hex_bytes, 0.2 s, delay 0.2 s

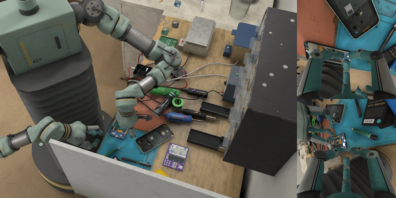R -199 1174 640, 64 71 29, -68 70 -21, 23, tips 0 -20 147, 17 10 146, -17 10 147. L -71 1209 687, 0 100 0, 43 0 -90, 13, tips 0 14 133, 12 -7 133, -12 -7 132. Base. Camera 1259, 1 82 58, 100 -1 0

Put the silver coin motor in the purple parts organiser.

7DC7EF7F98237C2755D5E8008008008008008008008008007DD7F580980180081BE86800800800800800800800800800800800800
